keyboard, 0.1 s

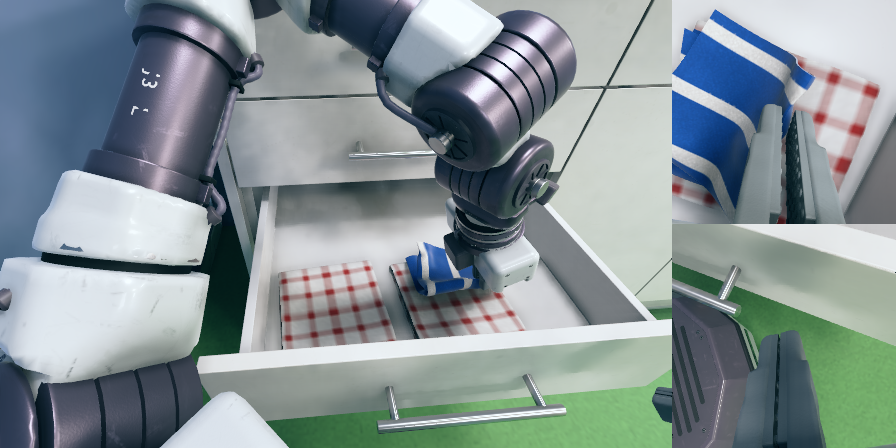R 301 336 122, -42 76 50, 77 0 64, 0. L 206 361 288, 32 93 19, 25 10 -96, 6. Head 40 41. Camera 415, 0 66 75, 100 0 0

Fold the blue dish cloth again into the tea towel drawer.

L> d2 f6 s5 k2 x1
